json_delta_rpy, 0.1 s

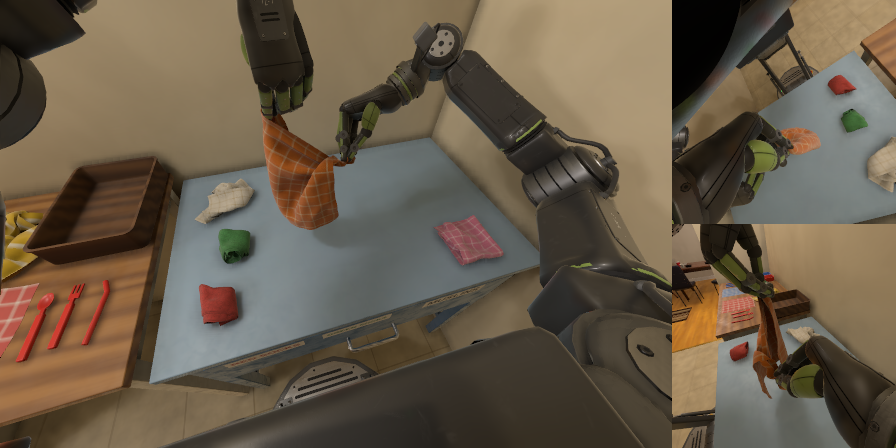R 462 -146 1097, -50 39 -78, 62 79 0, 0, tips 15 47 123, 22 53 126, 3 47 125, -13 47 122, -28 49 109. L 480 -20 1199, 46 6 -89, 88 11 46, 0, tips 15 -54 121, 24 -55 127, 5 -40 121, -12 -47 122, -28 -49 110. Base. Head -15 52. Camera 97 -21 1375, 59 -16 -79, -26 -97 0

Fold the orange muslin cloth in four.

{"right": {"position": {"x": -0.8, "y": 0.9, "z": -0.5}, "rotation": {"roll": 0.1, "pitch": 0.0, "yaw": -0.5}}, "left": {"position": {"x": -0.4, "y": -0.4, "z": 1.2}, "rotation": {"roll": 0.2, "pitch": 0.1, "yaw": -1.9}}}
